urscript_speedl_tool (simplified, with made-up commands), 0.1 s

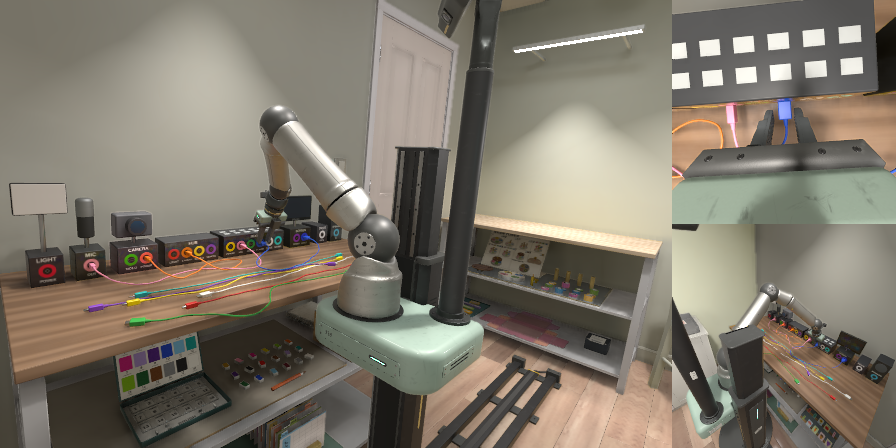R -255 304 1311, -30 90 30, 71 0 71, 29. Base. Camera 364, 1 17 99, 100 -6 0

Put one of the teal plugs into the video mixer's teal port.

speedl(in_tool([-0.044, -0.133, -0.130, 0.22, 0.00, -0.47]), a=5)
rq_move(189)
set_base([0.000, 0.000, 0.00])
